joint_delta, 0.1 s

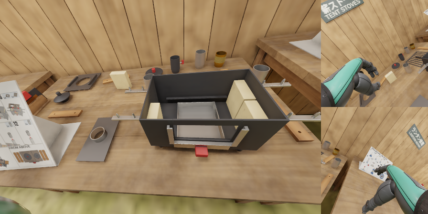R joints 90 132 -44 126 116 -36 5, 479 -442 314, 46 1 -89, 89 0 46, 96, tips 16 -13 123, 24 106 124, 6 106 126, -10 40 66, -21 39 59. L joints 47 66 57 109 85 -108 4, 413 487 381, 42 -13 -90, -90 5 -43, 20, tips 15 -30 124, 24 -64 125, 6 -65 125, -10 -41 66, -21 -39 60. Torso joints 49. Base. Head 20 23. Camera 273 32 389, 62 32 -72, 31 -94 -15

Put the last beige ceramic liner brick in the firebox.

R499499500500500500500500t500500499i500500500m500500500r500500500l500500500 L572498398470497515508501t500500500i500500500m500500500r500500500l500500500 B500500500
